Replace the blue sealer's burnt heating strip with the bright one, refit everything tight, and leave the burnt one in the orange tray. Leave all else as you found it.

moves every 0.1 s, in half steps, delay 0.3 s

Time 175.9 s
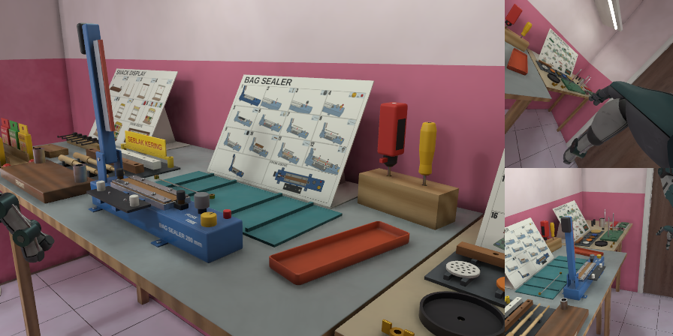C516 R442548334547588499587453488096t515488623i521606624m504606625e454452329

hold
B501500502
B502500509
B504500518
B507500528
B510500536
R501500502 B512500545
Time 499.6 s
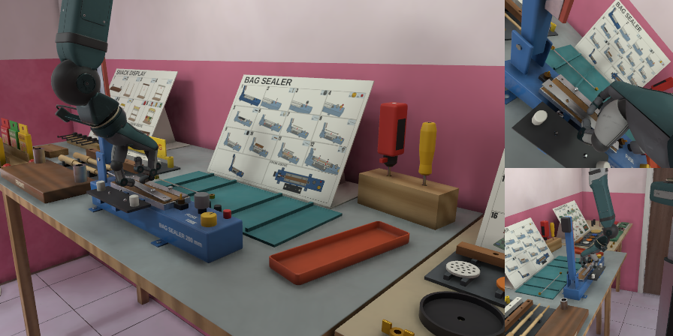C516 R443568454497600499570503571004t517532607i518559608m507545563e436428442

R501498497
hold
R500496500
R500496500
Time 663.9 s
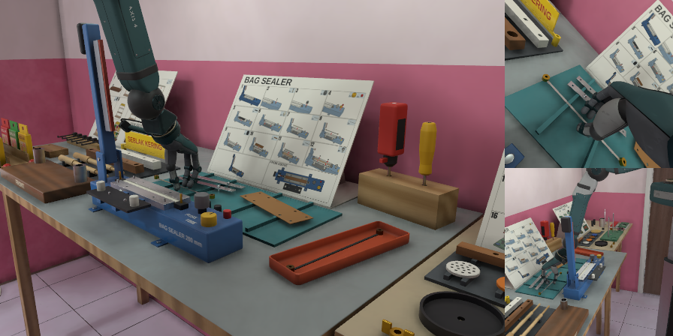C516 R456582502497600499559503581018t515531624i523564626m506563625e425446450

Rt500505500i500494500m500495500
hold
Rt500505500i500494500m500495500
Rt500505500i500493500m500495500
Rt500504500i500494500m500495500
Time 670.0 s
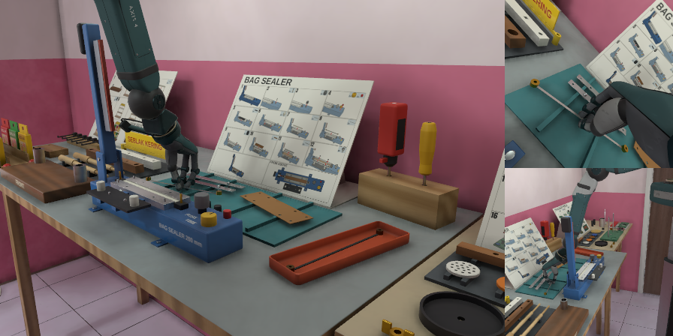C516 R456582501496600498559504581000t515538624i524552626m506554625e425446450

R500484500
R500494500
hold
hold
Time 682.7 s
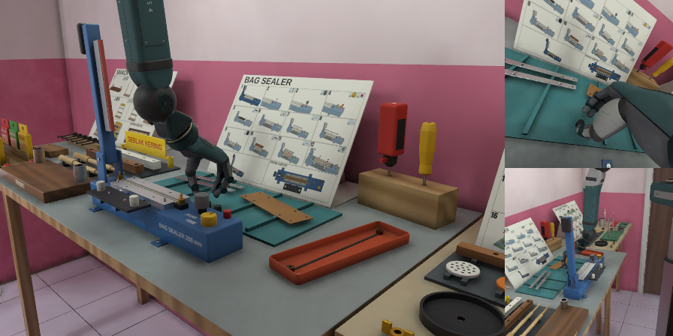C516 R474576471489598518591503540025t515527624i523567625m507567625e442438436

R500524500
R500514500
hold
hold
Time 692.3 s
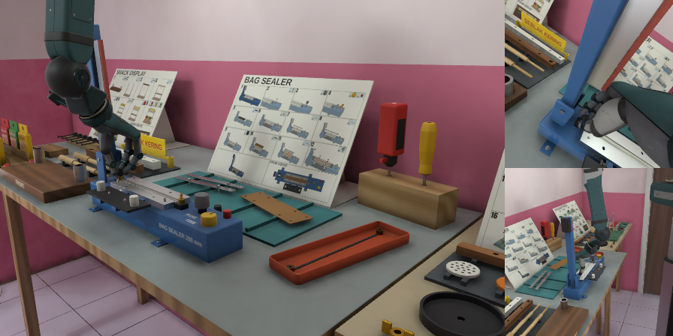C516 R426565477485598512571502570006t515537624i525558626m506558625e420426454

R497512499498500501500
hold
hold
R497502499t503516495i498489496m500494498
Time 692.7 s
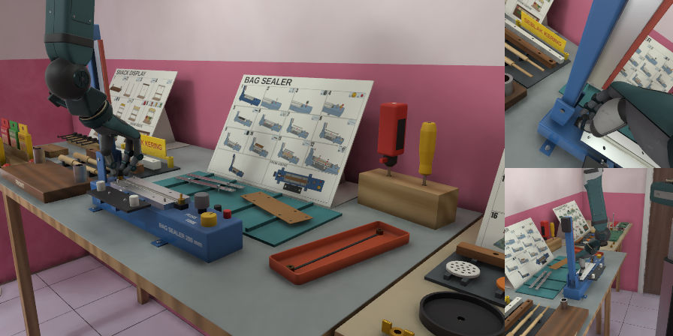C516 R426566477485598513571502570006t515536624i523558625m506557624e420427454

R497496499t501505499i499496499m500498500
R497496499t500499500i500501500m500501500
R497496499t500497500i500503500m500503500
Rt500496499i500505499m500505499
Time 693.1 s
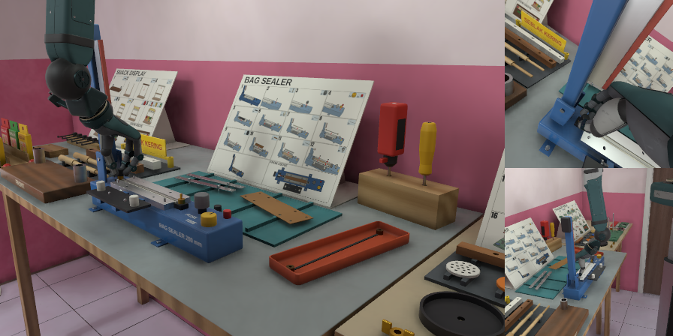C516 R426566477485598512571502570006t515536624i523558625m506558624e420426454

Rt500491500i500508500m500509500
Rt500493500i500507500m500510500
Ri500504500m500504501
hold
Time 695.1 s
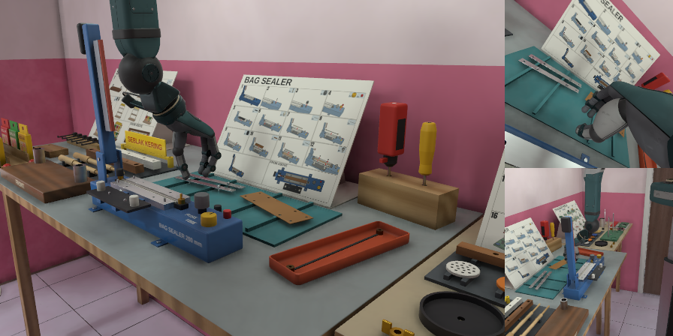C516 R473566466498600503579500561025t515526624i523567625m506567625e443427435

R506532499
R502512499
R500502500500500500500
R500500500
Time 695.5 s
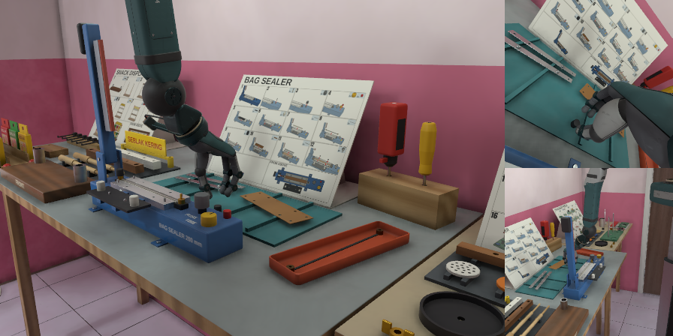C516 R480575465500600500579500561025t515526624i523567625m506567625e445436433

hold
R500502500
R497514499
R496526500
R496530500
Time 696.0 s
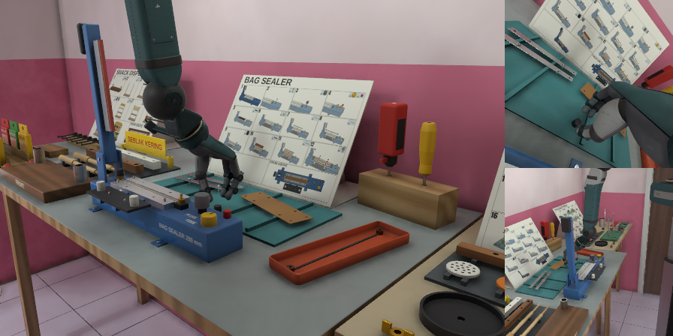C516 R480576465500600500579500561025t515526624i523567625m506567625e445437432

R498524501
R499514498
hold
R500500500
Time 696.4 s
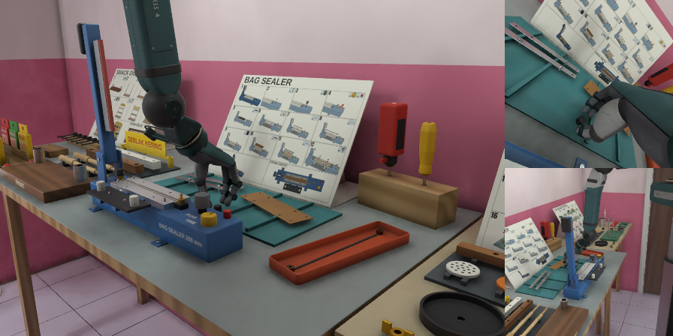C516 R480580465500600500579500561025t515526624i523567625m506567625e444441432

hold
Rt501505500i500495500m500495500
hold
Rt500505500i500495500m500495500
Rt500504500i500494500m500495500
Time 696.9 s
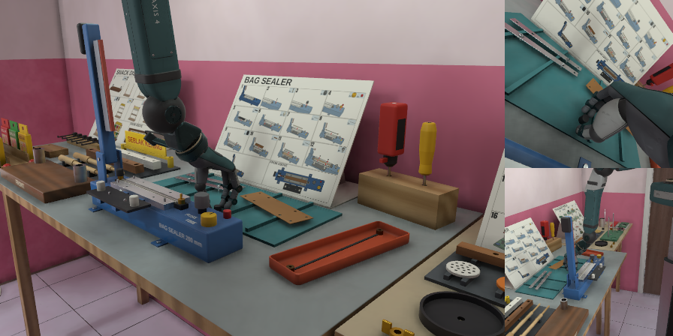C516 R480582464500600500579500561024t515527624i524566626m506566625e444443432

Rt500504500i500495500m500495500
Rt500504500i500494500m500495500
Rt500499500m500495500
Rt500503499i500498499m500499499
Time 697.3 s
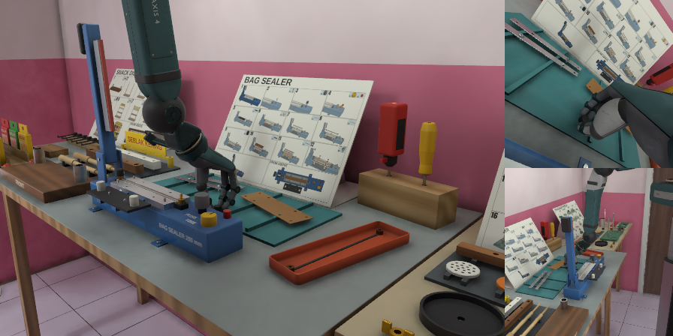C516 R480582464500600500579500561012t515533624i524559626m506560625e444443432

Rt501508497i499497498m500498498
Rt501512496i499497498m500498498
Rt501510497
Ri499496499m500496499
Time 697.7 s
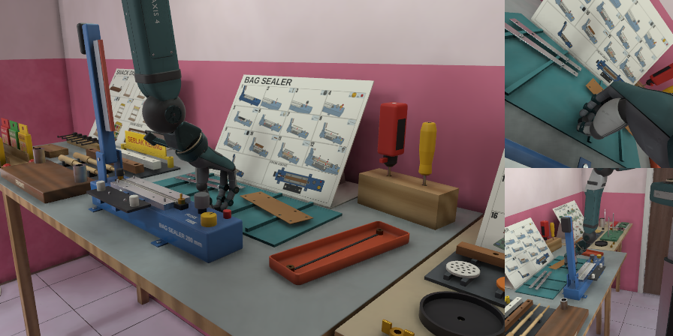C516 R480582464500600500579500561010t515532625i524557626m506557626e444443432

Ri499495499m500496498
hold
hold
R500486500
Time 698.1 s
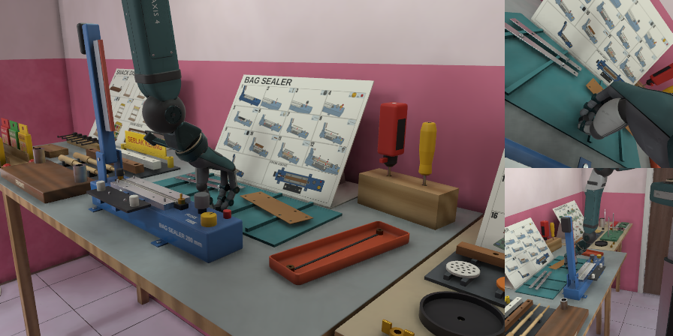C516 R480582464500600500579500561008t515534624i524558626m506558625e444443432

R500474500
R501476502
hold
hold
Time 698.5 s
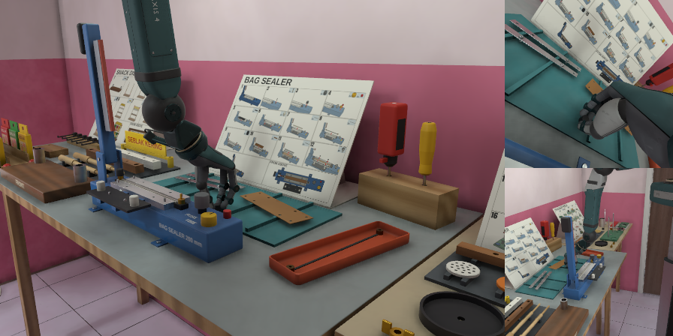C516 R480580465500600500579500561008t515534624i524557626m507558625e444442432

hold
R496476497
R494450492
R490428483500502500500
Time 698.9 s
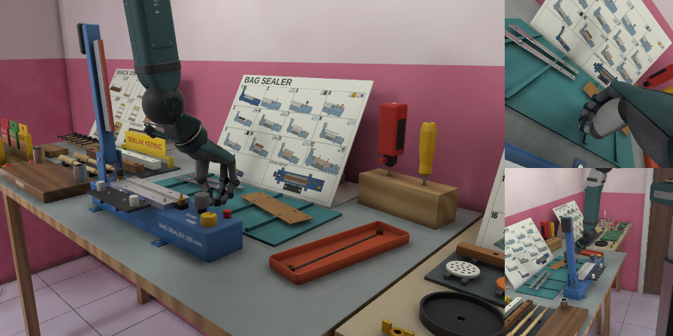C516 R480578465500600500579500561008t515534624i524557626m507558625e445439433

R485426472501506502500
R480436452504512503500
R477454431506518504500
R473470420506522504500
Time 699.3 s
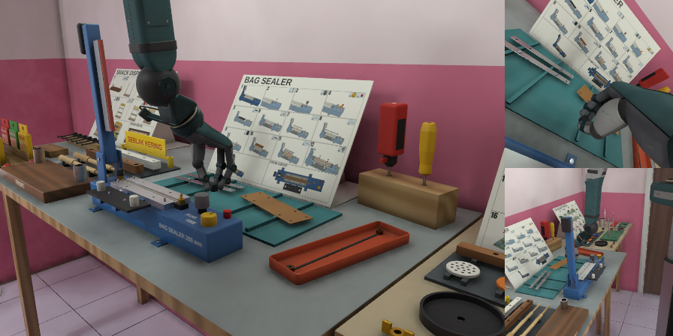C516 R478566461500600501580500560008t515534624i524557626m507558625e445426432

R468482418506522504500
R462496425504518503500
R459508437502512504500
R471520461
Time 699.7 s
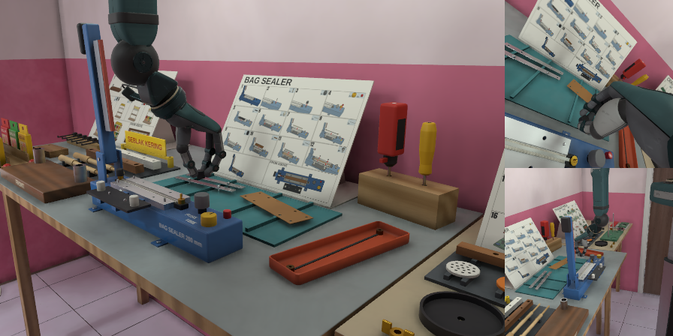C516 R473559449498600505587499550008t515534624i524557626m507558625e447419428

R484524481500502500500
R495518494
hold
hold
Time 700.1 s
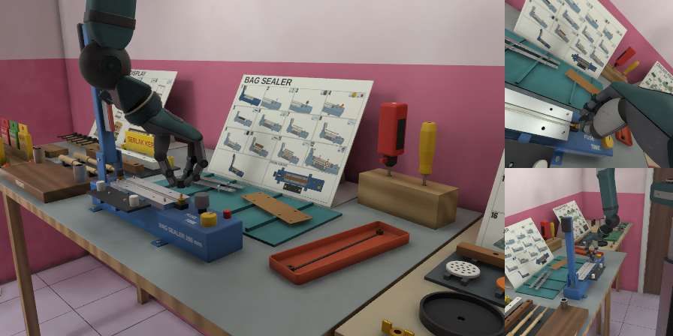C516 R466561438497600506590500543008t515534624i524557626m507558625e450420423

hold
R502500499501502502500
R501502497501504502500
R499506498
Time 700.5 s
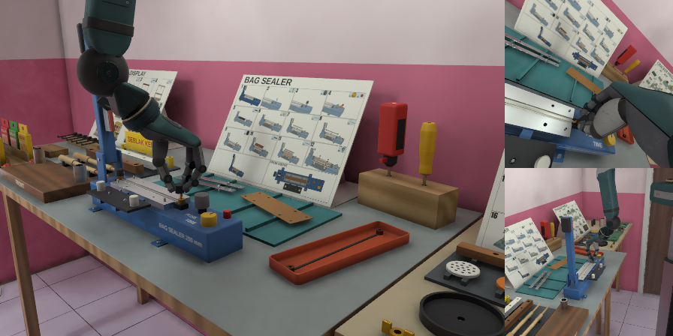C516 R465562438498600506590499543008t515534624i524557626m507558625e450422423

R499508498
R500508500
R500508500
hold
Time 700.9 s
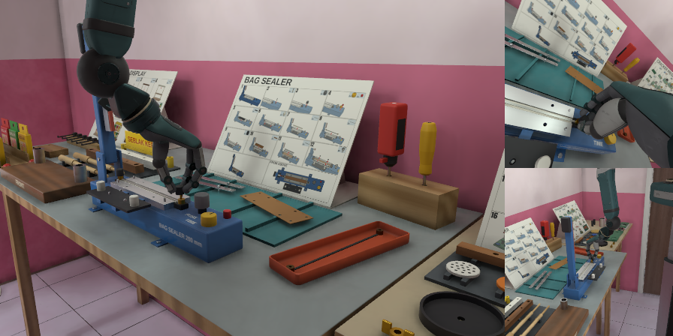C516 R465563438497600507591500541008t515534624i524557626m507558625e450423423

hold
hold
R500500500
R500494500
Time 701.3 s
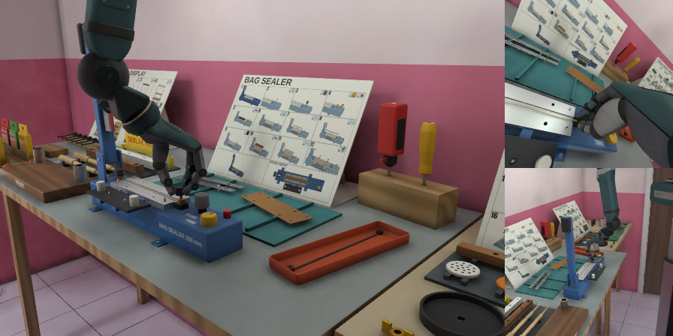C516 R466564437497600507591500541008t515534624i524557626m507558624e450424423

R501492502
R502490504
R501494502
hold
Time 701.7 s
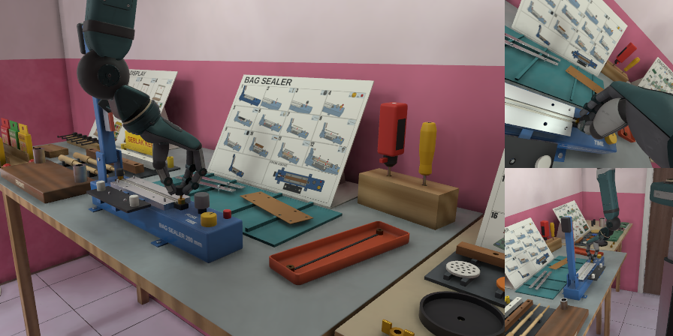C516 R466563438497600507591500541008t515534624i524557626m507558624e450423423

hold
R500502500
R498504501502502499500
R498506501
R500508500
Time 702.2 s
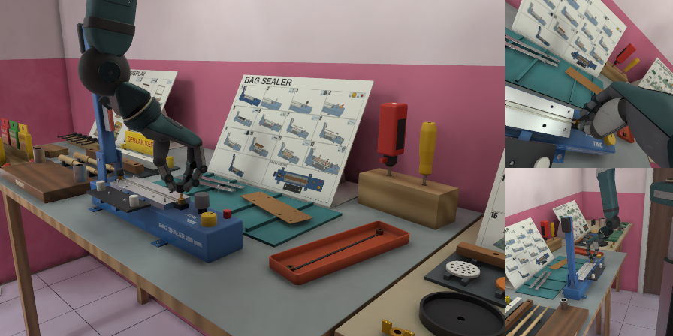C516 R466562438497600507591500541008t515534624i524557626m507558624e450422423

R501508502i499495498m500497500
R501508502
R500506500
hold
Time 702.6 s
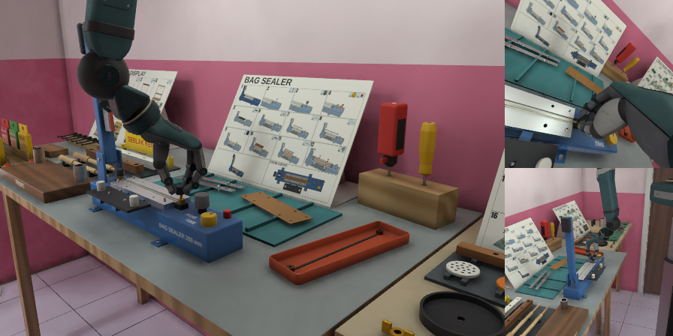C516 R466564438497600508591499541007t515534624i524556625m507558625e450424423

hold
Rt501506499i499496499
hold
R500502500t501511497i499494498m499495497
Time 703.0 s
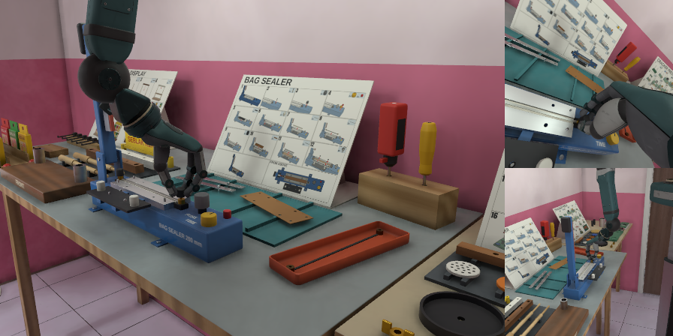C516 R466564438497600508591499541007t515535624i524556625m507558626e450425423

R500506500t501514496i499492497m499494497
R500508500t501515495i498491497m499492497
R500508500m500493497
R500508500i498492497
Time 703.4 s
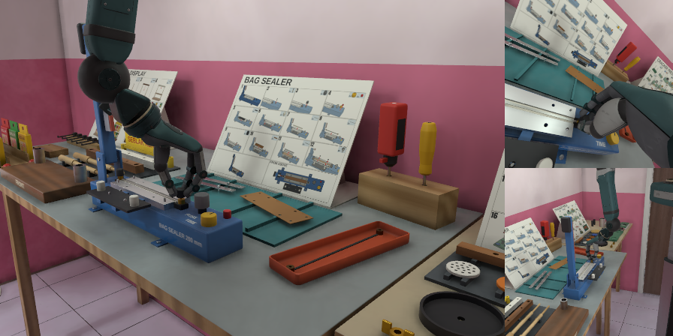C516 R466565438497600508591499541007t515535624i524556625m506557625e450425423

R500508500t501515495i498491496
R500510500t502518494i498490496m500493497
R500510500t502520493i498489496m499492497
Rt502521492m499491496
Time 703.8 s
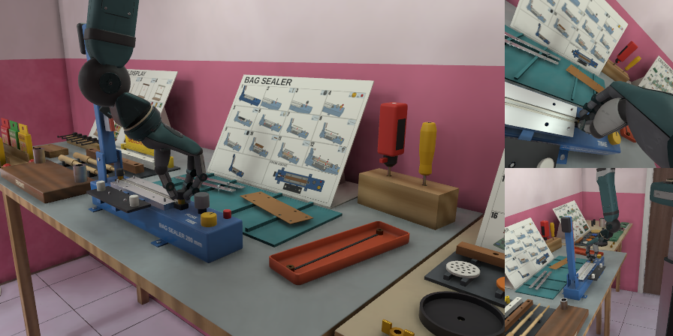C516 R466566438497600508591499541005t515535624i524556625m506556625e451426423

hold
R500508500m500492497
hold
R500506500t501515495i497492497m500494498
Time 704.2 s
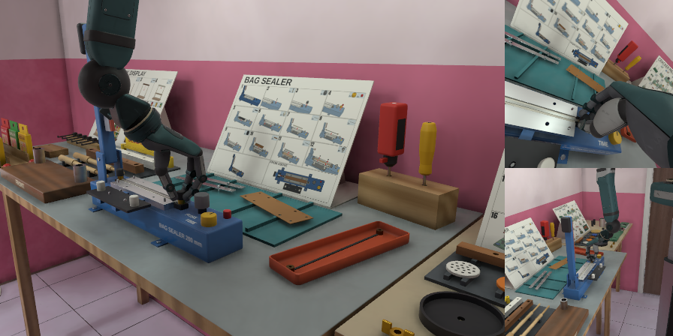C516 R466566438497600508591499541004t516536624i525555625m506556624e451427424

R500500500t500505499i499497499m500498499
R500494500t500499500i500501500m500501500
R500494500t500497500i500503500m500503500
Rt500495500i500505500m499504500
Rt500491499i500511499m500509499
Rt500492500i499511499m500509500
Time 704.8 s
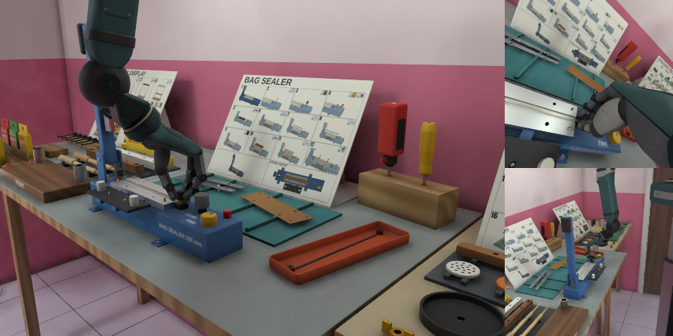C516 R466566438497600508591499541008t516534624i525557626m506557625e451426423

Rt500496500i499506500m501506500
hold
Ri500498500
hold
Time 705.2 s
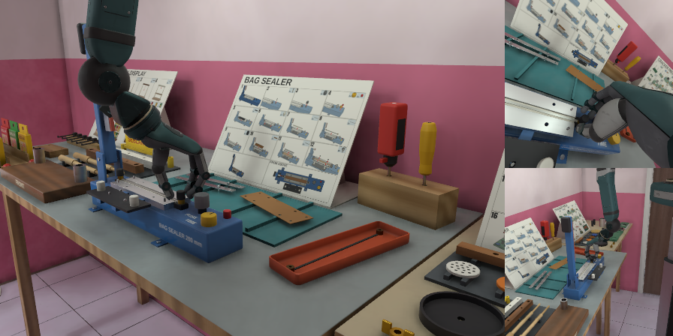C516 R466565438497600508591499541026t516526624i525568625m506566625e451426423

Ri500499500
R500492500
R500482500
R500476500
R498474501
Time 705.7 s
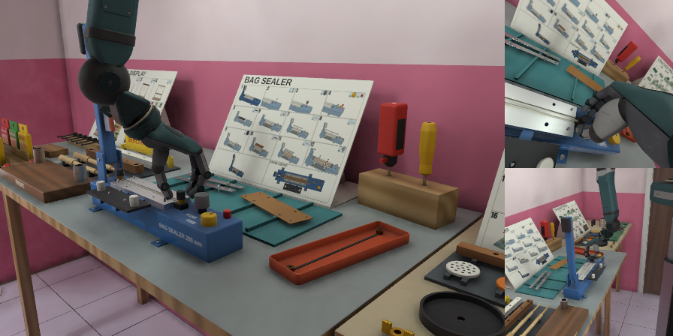C516 R466565438497600508591499541026t516526624i524567625m506567625e451426423

R488480508498492496500
R476488516498484490500
R466492522497476484500
R458492524498474481500
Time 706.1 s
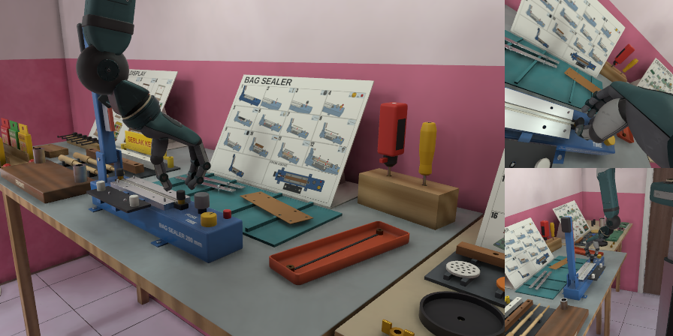C516 R465561438497600508591499541026t516526624i524567625m506567625e450421423

R455490528500472480500
R452492529500472480500
R445494533502472481500
R437498536505472482500
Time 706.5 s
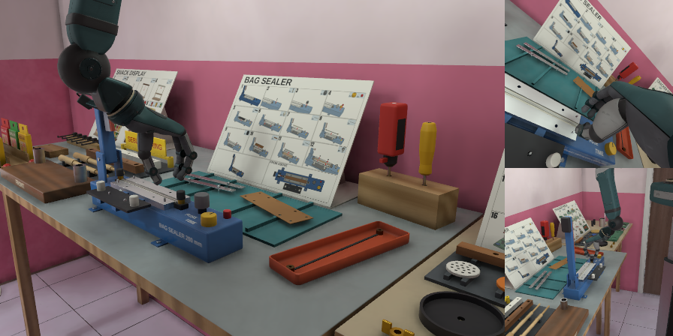C516 R459559442507600506582490556026t516526624i524567625m506567625e447422428

R434500538508474483500
R431502537508474485500
R435500535510474484500
R444500531509478487500
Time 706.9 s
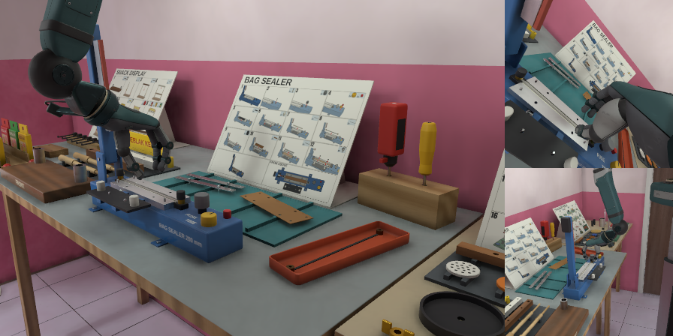C516 R448557449519598511568479570025t516526624i524567625m506567625e441426436

R463502520506486493500
hold
hold
hold
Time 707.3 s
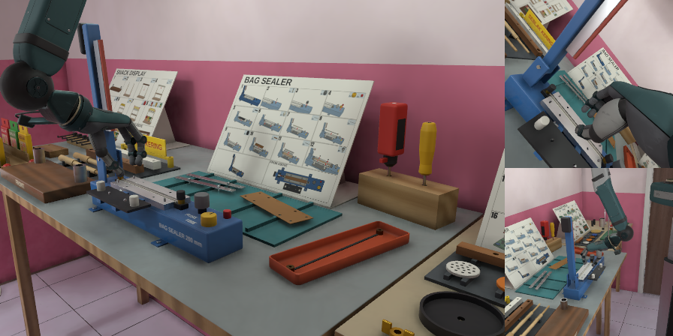C516 R437557456526594520553469579025t516526624i524567625m506567625e433433445

Rt504502500i500505501m500501501
Rt527515497i501523501m500512503
Rt546534485i503552491m500542503
Rt547551469i502563478m499571488
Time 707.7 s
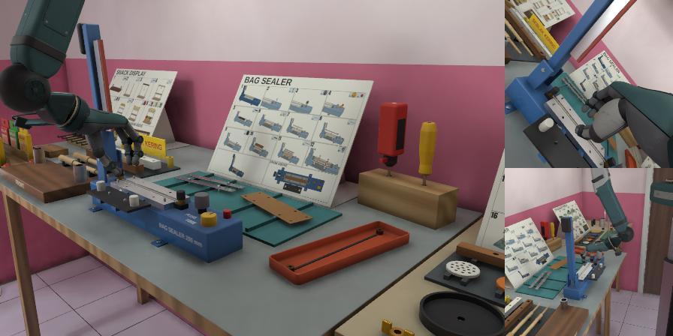C516 R436557456526594520552468579026t516526624i524567625m506567625e431434447

Rt522559457i501550474m498569477
Rt498549462i500528480m498542478
Rt487531475i500512489m498516487
Rt493511491i499501500m499503497
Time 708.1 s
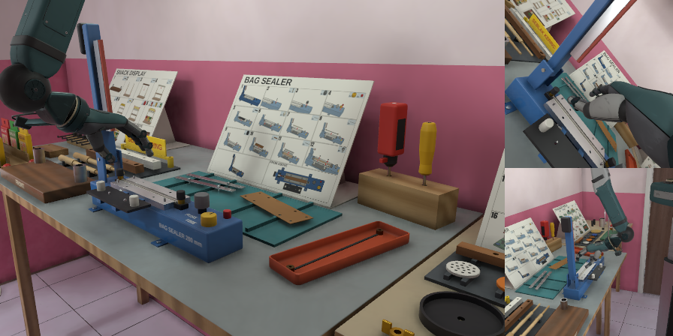C516 R436557456526594520552468579043t570573598i527631609m506633619e431434447

Rt496495504i493477518m499479514
Rt494479513i490445528m499431517
Rt483466513i492421522m501402485
Rt468458504i497430508m502420456
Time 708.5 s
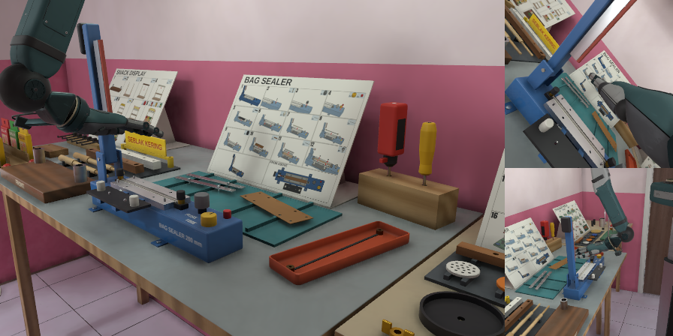C516 R436557456526594520552468579027t560602574i526640602m504648607e431434447

Rt466458497i500459499m502460455
Rt469457496i500484497m501491477
Rt471457492i499493498
Rt474459492m500499498
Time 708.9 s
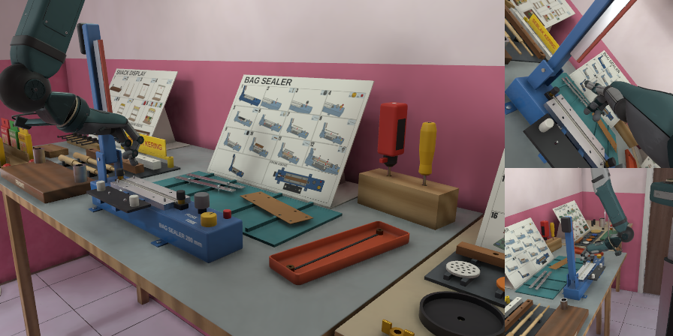C516 R436557456526594520552468579000t554588588i516563628m505547591e431434447

R494504501t475459491i499495498m500499498
R485512501502496499500t474458490i498496498m500499498
R478518501502494499500t474457490m500500498
R476520500500494500500t475457490i497496498
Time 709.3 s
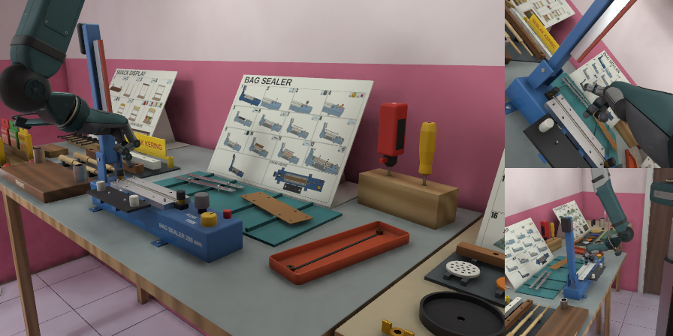C516 R436557456526594520552468579000t552587590i515560627m506543578e431434447

R476520500500494500500t477459490i496496498m500500499
R478518501500494500500t478459490m500500499
R483514501t477457489i495496498
Rt479458490m500501499
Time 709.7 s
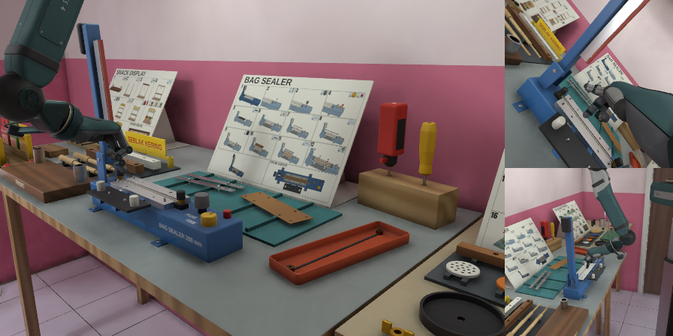C516 R431562457526594522549468581000t552587590i515561628m506543576e428440449

Rt479458490
R500500500500500500500t478457489
Rt479459490
R497504499506502499500t480458489
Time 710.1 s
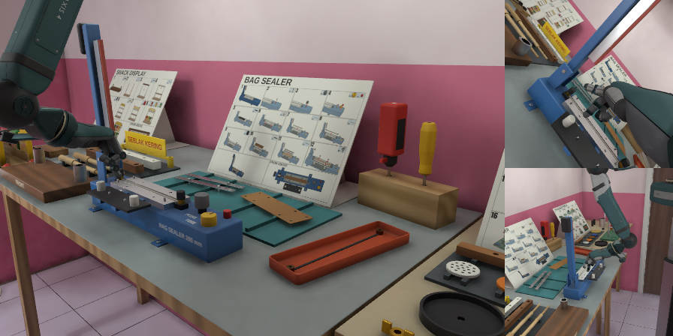C516 R429563457525594523547468582000t552587590i515561628m506544575e427442449

R497510499516506501500t478457489
R497516499525510501500t478457489
R497520499528510502500t478457489
R496522497522508501500t479459490
R497522499515504499500t480458489
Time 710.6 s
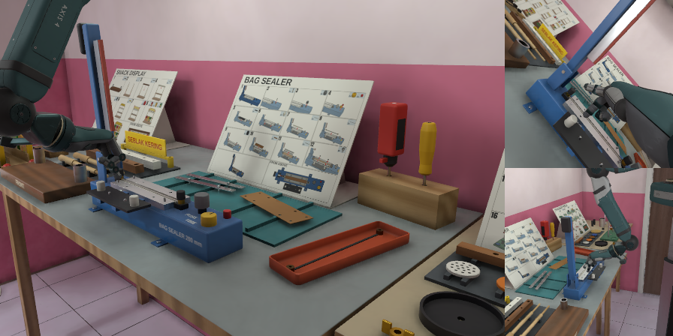C516 R428565457526592528550462578000t552587590i515561628m506544575e427445449

R500516500t478457489
R500508500t479458490
Rt480459490
Rt478457489
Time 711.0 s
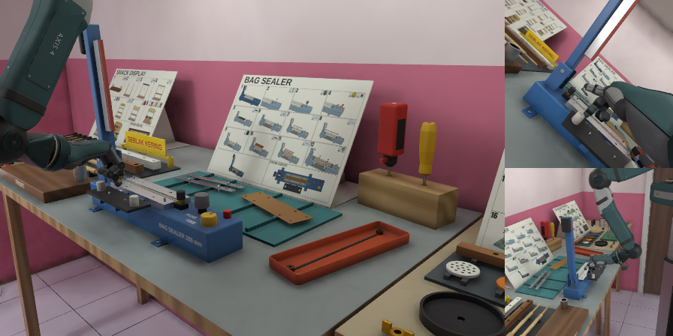C516 R428569457527588540553452570000t552587590i515561628m506544575e425457447

Rt479458490
Rt480458489
Rt478457489
Rt478457488
R502502499t480458489
R502504499t479459490
R502504499t480458489
Rt479458490
Rt479458489
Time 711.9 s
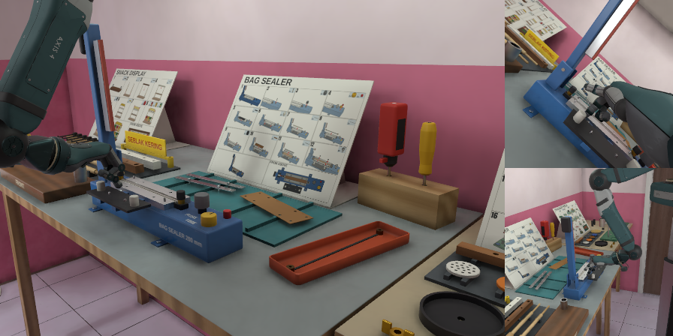C516 R428569457527588540553452570000t552587590i515561628m506544575e425458447

R500502500501500502500t480459490i497493498
Rt478457489i497492497
R500500500500500500500t479458490i497490497
Rt480459490i497488497
Rt478457489i497486496
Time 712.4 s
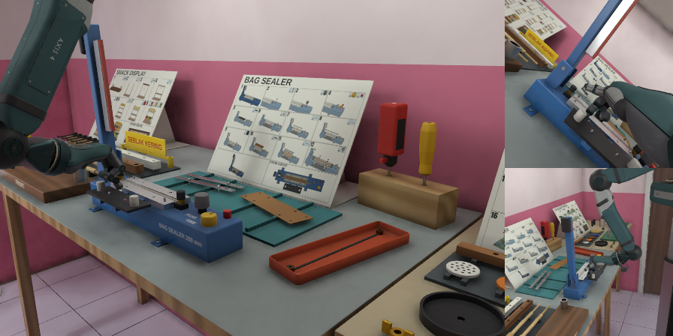C516 R428570457527588540554452569000t552587590i515562628m506544575e425458446

Rt478457489i497491497
R499500498t479458489i497489497
Rt480459490i497488496
R499502498t478457488i497486496
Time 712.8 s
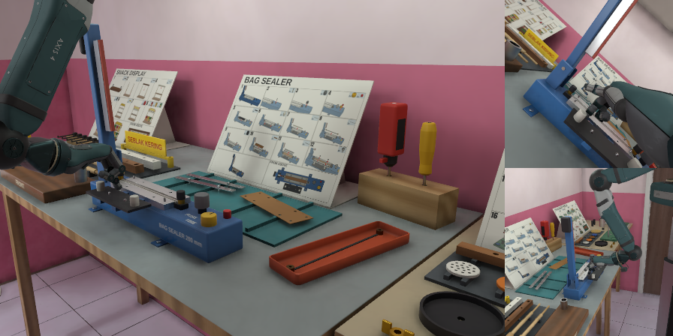C516 R428570457527588540554452569000t552587590i515559627m506544575e425458446

R499502498t479458490i497485495
Rt480458489i498484495
Rt478457489
Rt479459490i499483494
